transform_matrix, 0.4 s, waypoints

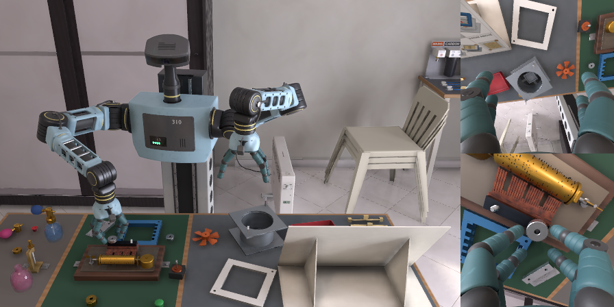R 496 -89 881, 0 0 -100, 61 -80 0, 33, tips 19 -24 131, 19 25 131, -19 23 131, -19 -23 131. L 452 332 1122, 0 0 -100, 0 -100 0, 112, tips 19 66 131, 19 -66 131, -19 -66 131, -19 66 131. Base. Camera 1536 478 1733, -88 -15 -45, -17 99 0
right matrix: 0.796 0.605 0.000 0.496 0.605 -0.796 0.004 -0.089 0.003 -0.004 -1.000 0.881; gripper: 0.033; thumb: 0.019 -0.024 0.131; index: 0.019 0.025 0.131; middle: -0.019 0.023 0.131; ring: -0.019 -0.023 0.131
left matrix: 1.000 0.000 -0.002 0.452 0.000 -1.000 -0.002 0.332 -0.002 0.002 -1.000 1.122; gripper: 0.112; thumb: 0.019 0.066 0.131; index: 0.019 -0.066 0.131; middle: -0.019 -0.066 0.131; ring: -0.019 0.066 0.131
base: 0.000 0.000 0.000

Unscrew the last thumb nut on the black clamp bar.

right matrix: 0.917 -0.399 0.001 0.493 -0.399 -0.917 0.001 -0.070 0.001 -0.001 -1.000 0.882; thumb: 0.019 -0.025 0.131; index: 0.019 0.025 0.130; middle: -0.019 0.024 0.131; ring: -0.019 -0.024 0.131
left matrix: 1.000 0.000 -0.001 0.452 0.000 -1.000 -0.001 0.332 -0.001 0.001 -1.000 1.122
